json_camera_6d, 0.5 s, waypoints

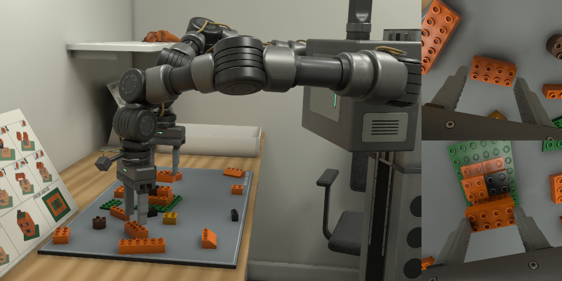R -129 79 1413, -2 98 20, -97 -7 23, 57. L -170 167 1170, -2 98 20, -52 -18 83, 62. Base. Camera 1242, 2 -98 -20
{"right": {"position": [-0.129, 0.079, 1.413], "rotation": [-0.239, 0.191, -0.952, -0.971, -0.070, 0.230], "gripper": 0.057}, "left": {"position": [-0.170, 0.167, 1.170], "rotation": [-0.851, 0.085, -0.518, -0.524, -0.184, 0.832], "gripper": 0.062}, "base": [0.000, 0.000, 0.000]}

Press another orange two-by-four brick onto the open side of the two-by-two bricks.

{"right": {"position": [-0.131, 0.094, 1.415], "rotation": [-0.235, 0.191, -0.953, -0.972, -0.068, 0.226], "gripper": 0.047}, "left": {"position": [-0.170, 0.167, 1.170], "rotation": [-0.852, 0.084, -0.517, -0.523, -0.183, 0.832], "gripper": 0.062}, "base": [0.000, 0.000, 0.000]}
